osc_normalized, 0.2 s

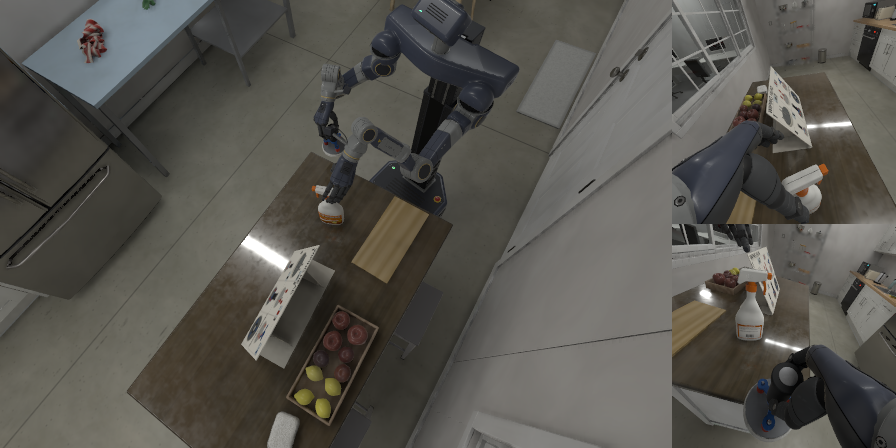R 426 -199 190, -1 38 -93, 100 5 1, 28, tips 17 24 124, 24 67 125, 7 67 125, -10 43 56, -22 42 50. L 661 19 325, 22 -37 -90, -86 -51 0, 96, tips 15 12 123, 21 -105 125, 4 -106 126, -12 -107 122, -28 -105 102. Base. Camera 1056 512 1425, -25 -31 -92, -68 73 -6

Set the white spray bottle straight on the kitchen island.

[0.000, 0.000, 0.000, 0.000, 0.000, 0.000, 0.74, 0.000, 0.000, 0.000, 0.000, 0.000, 0.000, 0.000, 0.000, 0.000, 0.000, 0.000, 0.000, 0.000, 0.000, 0.000, 0.000, 0.000, 0.000, 0.000, 0.000, 0.000, -0.88, 0.000, 0.000, 0.000, -0.024, 0.005, -0.005, 0.002, 0.186, -0.047, 0.000, 0.139, -0.006, 0.003, 0.067, 0.027, 0.000, 0.000, 0.000]
